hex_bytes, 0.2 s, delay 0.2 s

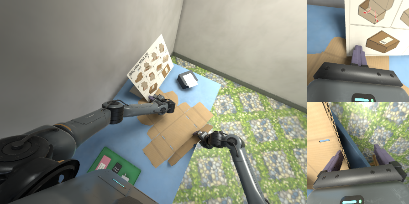R 329 863 51, -6 100 7, 62 10 -78, 94. L -22 836 362, -61 56 56, 67 0 74, 0. Base. Camera 1673, 0 93 36, 100 0 0

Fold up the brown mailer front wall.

800800800800800800000800800800800800800FF6800800800
